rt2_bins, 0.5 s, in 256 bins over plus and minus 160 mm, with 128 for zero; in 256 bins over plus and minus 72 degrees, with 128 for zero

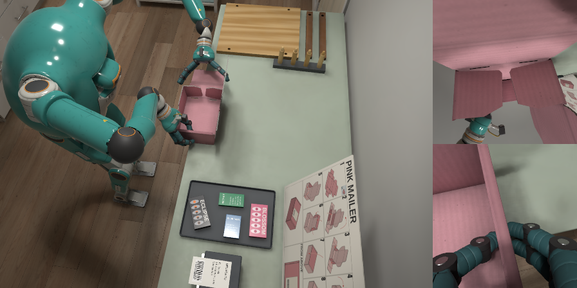R 458 -122 23, 55 -11 -83, -17 -98 1, 5, tips 0 -12 145, 12 8 145, -12 12 146. L 464 129 49, 11 -88 -47, 98 2 18, 126, tips 0 98 128, 12 -99 131, -12 -99 131. Base. Camera 692 -752 1095, -11 50 -86, 99 16 -3

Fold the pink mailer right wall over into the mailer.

0 128 128 126 128 128 128 255 128 128 128 128 128 128 128 128 128 131 124 127 125 132 126 0 128 128 128 128 128 128 128 128 128 128 128 128
